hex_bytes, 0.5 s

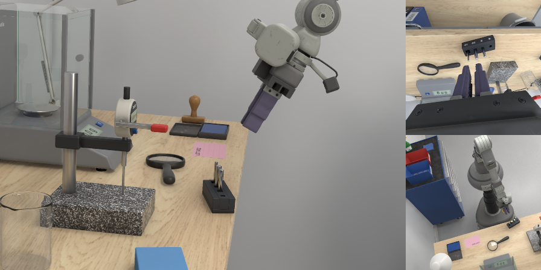R 106 267 1190, -45 89 -6, 11 -1 -99, 12. Camera 415, 2 24 97, 100 -7 0

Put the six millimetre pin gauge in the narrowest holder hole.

85771BA527C3678766DF2
